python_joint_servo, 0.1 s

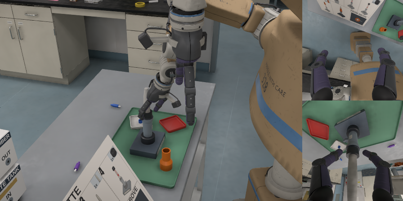R joints 114 12 -126 109 -72 -2 140, 418 -244 161, 27 -29 -92, 74 68 0, 52, tips 0 -34 146, 0 34 147. L joints 163 -2 -147 79 -58 81 -115, 370 176 481, 0 0 -100, 0 -100 0, 126, tips 0 75 146, 0 -74 147. Torso joints 586. Base. Camera 471 767 848, -5 -85 -53, -100 7 -2
right.servo_j([1.997, 0.206, -2.195, 1.911, -1.260, -0.042, 2.445])
right.gripper.move(0.052)
right.move_thumb(0.000, -0.034, 0.146)
right.move_index(0.000, 0.034, 0.147)
left.servo_j([2.840, -0.036, -2.558, 1.379, -1.013, 1.406, -2.008])
left.gripper.move(0.126)
left.move_thumb(0.000, 0.075, 0.146)
left.move_index(0.000, -0.074, 0.147)
torso.move(0.586)
base.move(0.000, 0.000, 0.000)

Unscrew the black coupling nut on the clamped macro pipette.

right.servo_j([1.995, 0.216, -2.214, 1.895, -1.244, -0.053, 2.417])
right.move_thumb(0.000, -0.036, 0.146)
right.move_index(0.000, 0.034, 0.146)
left.servo_j([2.839, -0.032, -2.553, 1.385, -1.015, 1.400, -2.005])
